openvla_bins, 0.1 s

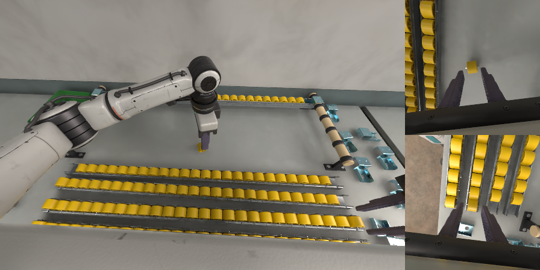R 424 215 402, -9 58 81, 5 -81 59, 42. L 2 20 558, 0 58 81, -20 -80 57, 40. Base. Head 3 54. Camera 526, 0 -58 -81

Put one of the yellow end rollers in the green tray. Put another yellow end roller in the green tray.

128 130 130 128 128 128 83 127 130 130 128 128 128 80 128 128 128 128 128
